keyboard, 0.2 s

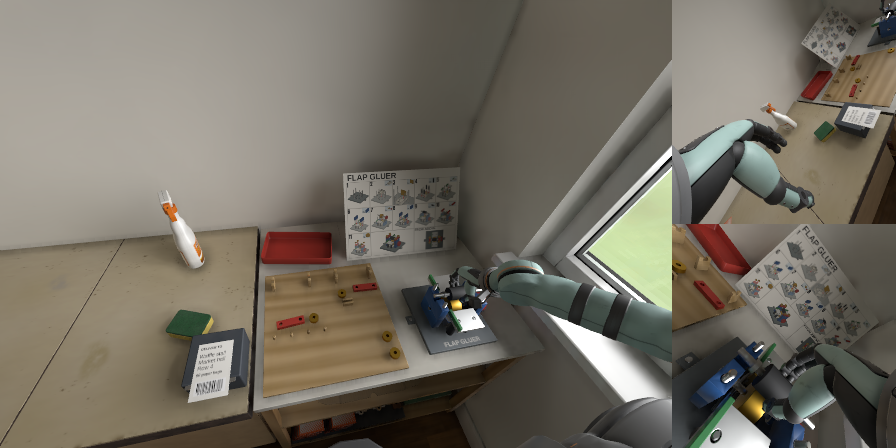R 351 572 386, 3 100 1, -17 0 99, 28, tips 14 19 104, 18 59 105, 4 60 105. L -468 278 61, 0 100 0, -14 0 -99, 64, tips 13 -1 104, 17 -78 106, 3 -77 105. Base. Head -22 36. Camera 1397, 3 66 75, 100 -4 0

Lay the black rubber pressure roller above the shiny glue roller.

R> f5 x14
